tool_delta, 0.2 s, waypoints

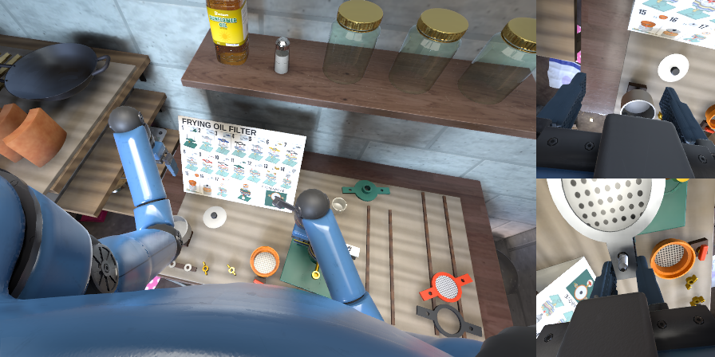R 103 768 245, 0 100 2, -34 2 -94, 28. L -354 704 439, 0 100 0, 98 0 -19, 94. Base. Camera 1734, 0 87 49, 100 0 0

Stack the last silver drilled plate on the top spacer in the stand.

R500499501498502500472 L501500500 B500500500
